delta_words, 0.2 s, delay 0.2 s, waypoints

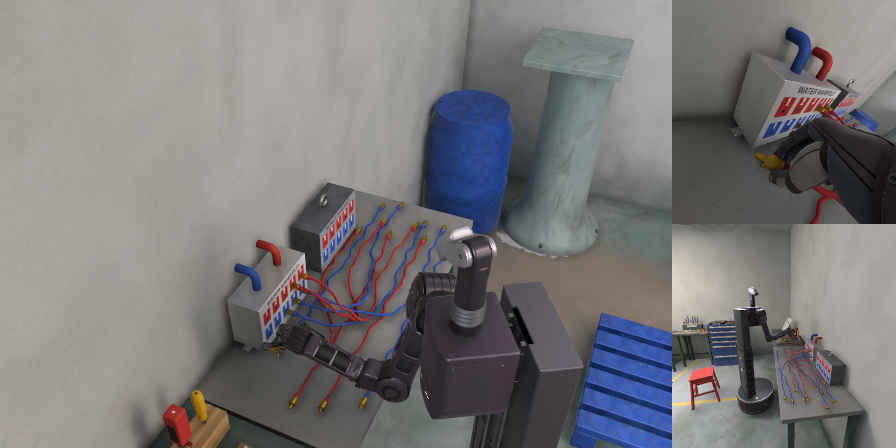R -196 1409 1221, -26 96 9, -9 -12 99, 12, tips 12 27 105, 20 52 106, 5 51 105, -8 35 47, -18 35 42. Base. Camera 1508, -2 62 78, 100 3 0

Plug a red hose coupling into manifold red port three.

R right 39 up 10 away 79 tipaway 2 cw 19 close 12t504522492i498488496m499490495r500499501l501499501 B500500501
